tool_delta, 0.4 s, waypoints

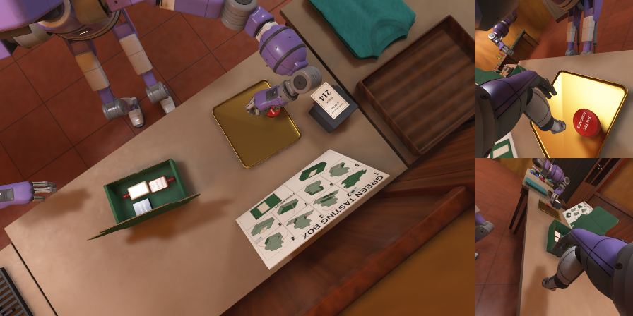R -612 1041 57, 17 98 3, 97 -18 18, 58, tips 15 11 124, 24 83 126, 6 83 125, -10 40 66. L 91 1087 335, 1 98 -18, 100 0 6, 61, tips 15 -8 124, 23 -85 125, 7 -85 125, -10 -40 66. Base. Camera 1179, 0 99 15, 100 0 0

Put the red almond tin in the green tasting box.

R500500500500500500501t500500500i500500500m500500500r500500500 L523535502500501503501t500500500m500500500r500500500 B500500500
